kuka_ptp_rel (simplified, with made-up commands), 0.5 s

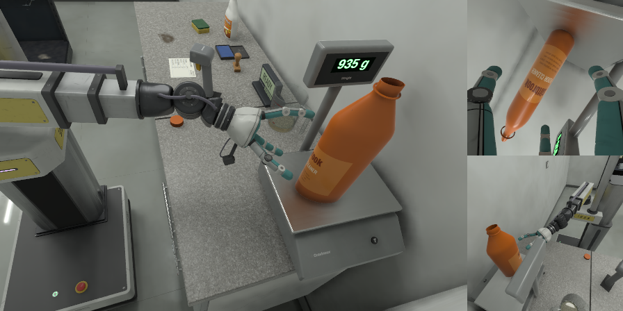R joints -77 52 52 -54 -23 -35, 294 736 233, 51 83 -23, -85 52 -2, 142, tips 0 -82 147, 71 41 147, -71 41 146. Torso joints 679. Camera 613 447 660, -58 28 -77, 30 95 12

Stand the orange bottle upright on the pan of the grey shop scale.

END
